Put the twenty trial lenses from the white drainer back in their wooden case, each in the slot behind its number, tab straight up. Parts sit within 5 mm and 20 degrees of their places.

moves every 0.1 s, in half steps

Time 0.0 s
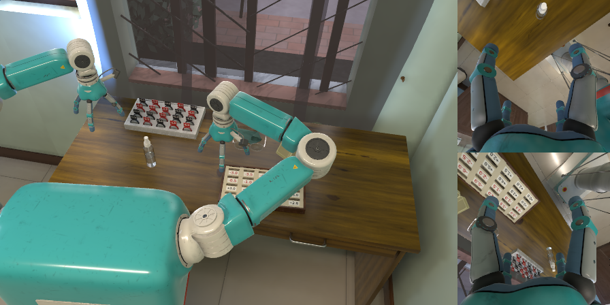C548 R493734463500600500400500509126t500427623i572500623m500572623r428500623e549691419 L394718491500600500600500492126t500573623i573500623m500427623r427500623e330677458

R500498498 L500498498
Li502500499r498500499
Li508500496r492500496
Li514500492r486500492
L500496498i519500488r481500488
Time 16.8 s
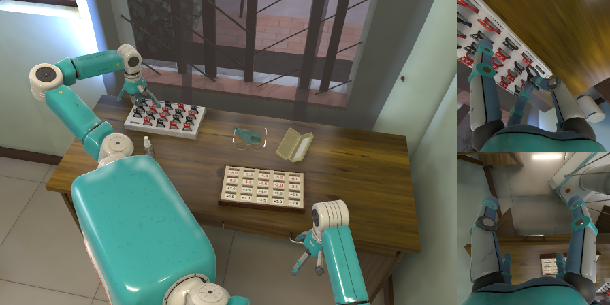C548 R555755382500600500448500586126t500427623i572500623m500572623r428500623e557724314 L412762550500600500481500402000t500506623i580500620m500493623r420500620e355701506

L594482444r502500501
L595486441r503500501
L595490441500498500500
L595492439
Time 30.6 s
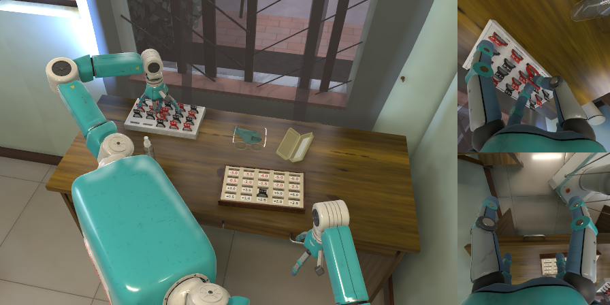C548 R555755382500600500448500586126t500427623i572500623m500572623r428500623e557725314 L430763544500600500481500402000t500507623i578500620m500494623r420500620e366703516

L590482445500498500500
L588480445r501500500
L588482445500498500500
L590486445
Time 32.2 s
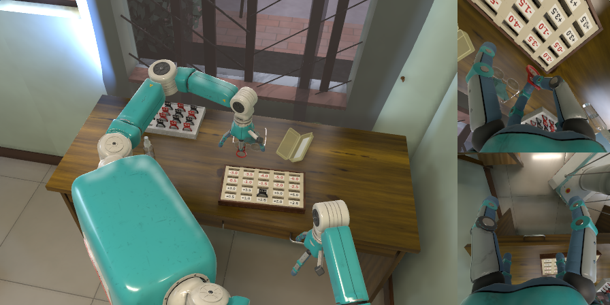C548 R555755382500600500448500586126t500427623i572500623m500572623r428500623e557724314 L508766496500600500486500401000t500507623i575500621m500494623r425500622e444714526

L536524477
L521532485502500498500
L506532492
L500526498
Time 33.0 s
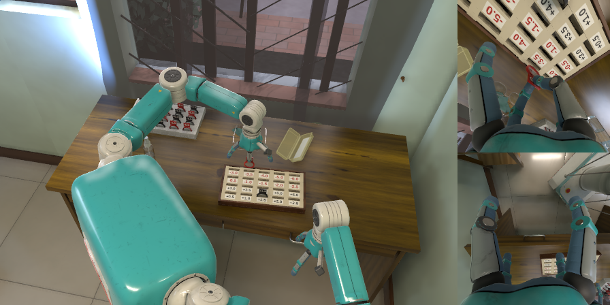C548 R555755382500600500448500586126t500427623i572500623m500572623r428500623e557724314 L515775492500600500487500401000t500507623i575500621m500494623r425500622e450719524

hold
L498498498
L499502496e503494497
L499506496
L499508496
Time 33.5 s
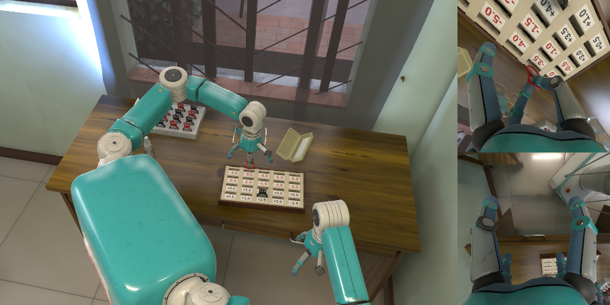C548 R555755382500600500448500586126t500427623i572500623m500572623r428500623e557724314 L516776492500600500487500401000t500507623i575500621m500494623r425500622e450718524

L499510496
L500508498
L500508500
L498508500
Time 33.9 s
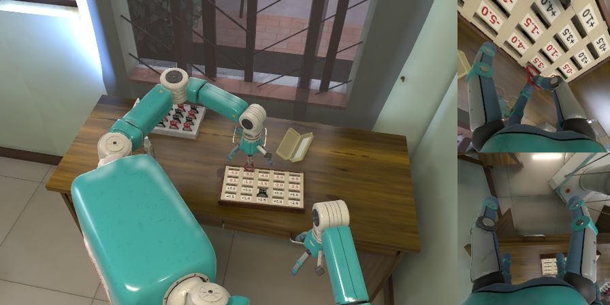C548 R555755382500600500448500586126t500427623i572500623m500572623r428500623e557724314 L516779491500600500487500401000t500507623i575500621m500494623r425500622e451719524

L498508498
L498508498
L498508498
L498508500
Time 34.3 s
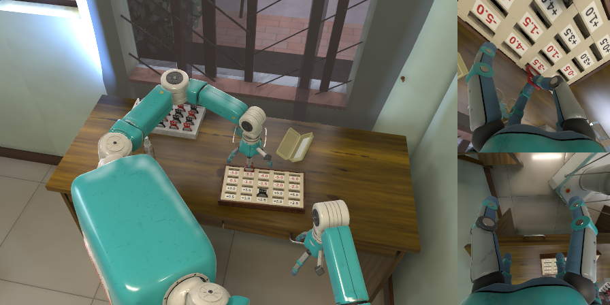C548 R555755382500600500448500586126t500427623i572500623m500572623r428500623e557724314 L516781491500600500487500401000t500507623i575500621m500494623r425500622e451721524

L500510500
L500510500
L498508500
L498504500
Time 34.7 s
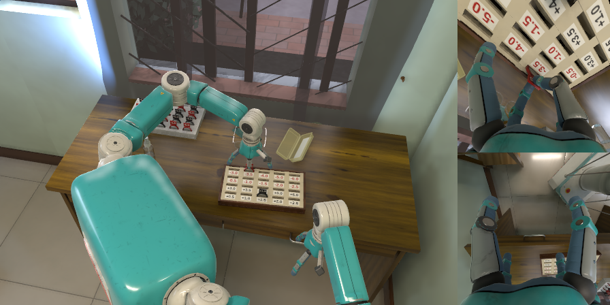C548 R555755382500600500448500586126t500427623i572500623m500572623r428500623e557724314 L516784492500600500487500401000t500507623i575500621m500494623r425500622e451722524

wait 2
Lt500496498m500505498
Lt500499500m500501500
Lt500501500m500499500
Lt500503500m500498500
Lt500504499m500496499
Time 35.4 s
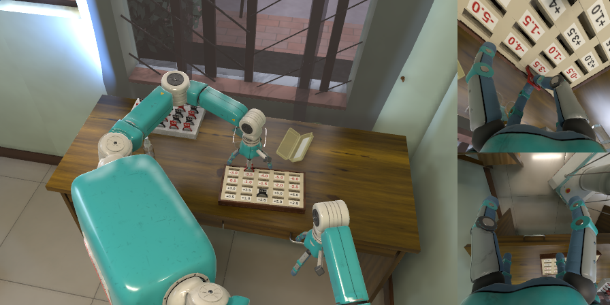C548 R555755382500600500448500586126t500427623i572500623m500572623r428500623e557724314 L516784492500600500487500401004t500509623i575500621m500492623r425500622e451722524

Lt500504500
Li508500496m500496500r492500496
Li514500493m500497501r487500493
L498494498t500503501m500495501r487500492
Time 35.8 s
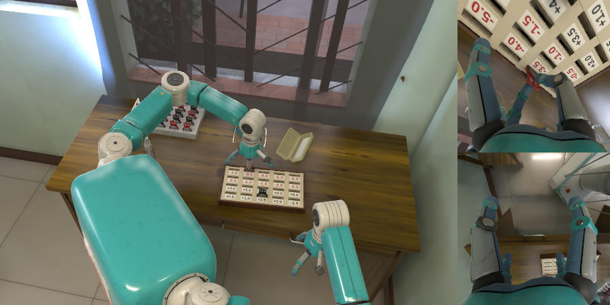C548 R555755382500600500448500586126t500427623i572500623m500572623r428500623e557724314 L516784492500600500487500401011t500512623i585500617m500488623r416500618e451722524

L498486498i512500491r489500493
L498476500t500502500i508500494r490500493
L495464503i507500495r493500494
L485458507
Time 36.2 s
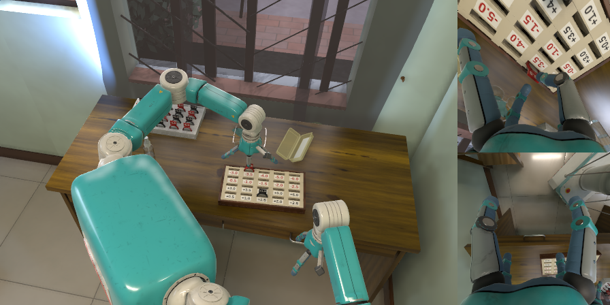C548 R555755382500600500448500586126t500427623i572500623m500572623r428500623e557724314 L515779492500600500487500401017t500515623i595500609m500485623r407500611e450720524

L469462517r497500497
L453474529i501500499r497500497
L435484539i502500498
L421488549498502500500
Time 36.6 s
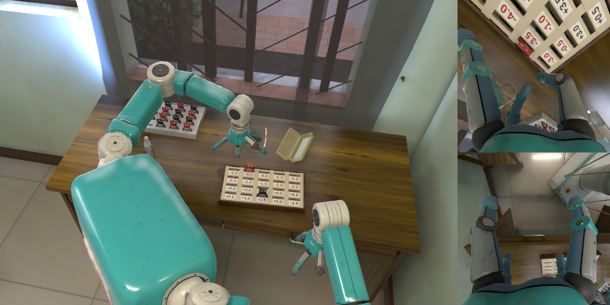C548 R555755382500600500448500586126t500427623i572500623m500572623r428500623e557724314 L504774499501600500487500401017t500515623i595500610m500485623r407500612e440717529

L412488553
L406490556500502502500
L406488556
L409488558500504500500
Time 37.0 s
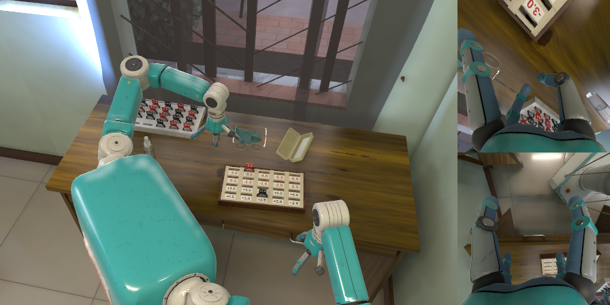C548 R555755382500600500448500586126t500427623i572500623m500572623r428500623e557724314 L484772512500600500485500401017t500515623i594500610m500485623r408500612e417714534

L409488558
L407488558500502500500
L406490556500502502500
L406494556
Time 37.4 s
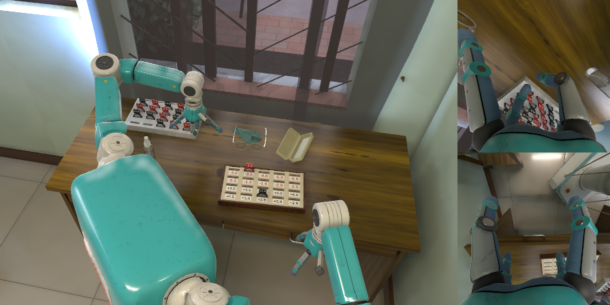C548 R555755382500600500448500586126t500427623i572500623m500572623r428500623e557724314 L464770525500600500483500401017t500515623i594500610m500485623r408500612e394710532

L407496558500502500500
L407496558500504500500
L409496558
L410498555500502500500
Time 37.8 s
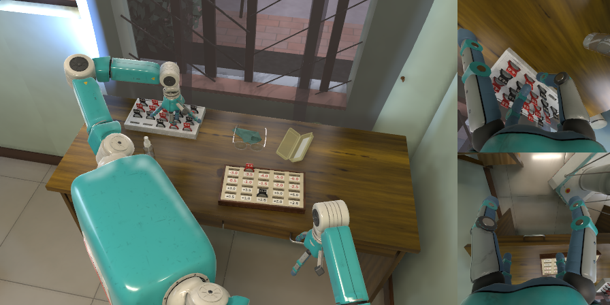C548 R555755382500600500448500586126t500427623i572500623m500572623r428500623e557724314 L443770538500600500481500402017t500515623i594500610m500485623r408500612e375705523

L419498549e448490463
L430500545500502500500
L442502536
L455504527
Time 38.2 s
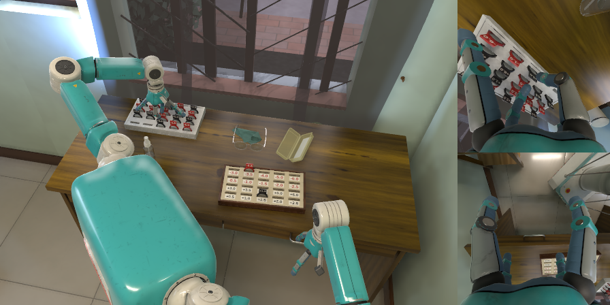C548 R555755382500600500448500586126t500427623i572500623m500572623r428500623e557724314 L430771546501600500480500402017t500515623i594500610m500485623r408500612e366703516

L473510516
L488512509
L495506503
hold
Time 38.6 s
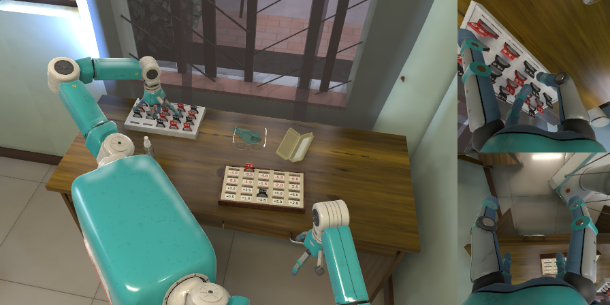C548 R555755382500600500448500586126t500427623i572500623m500572623r428500623e557724314 L426773548500600500480500402017t500515623i594500610m500485623r408500612e364702515

L500498498
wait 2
L501504506
L503510512
L503520512
